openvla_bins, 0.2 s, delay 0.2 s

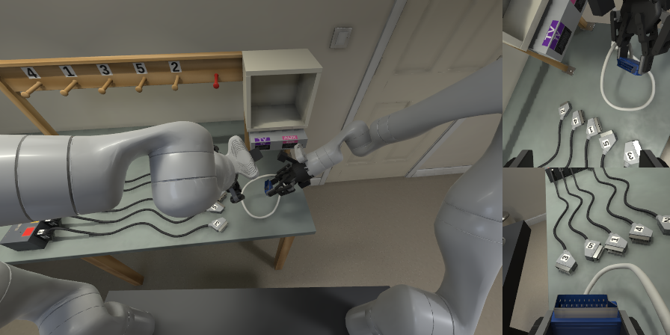R 77 68 714, -76 49 43, 12 -54 83, 52. L -59 19 537, 6 5 100, 48 87 -8, 85. Camera 744, 0 -66 -75

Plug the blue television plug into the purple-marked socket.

132 127 127 116 127 136 126 136 132 133 138 129 117 255
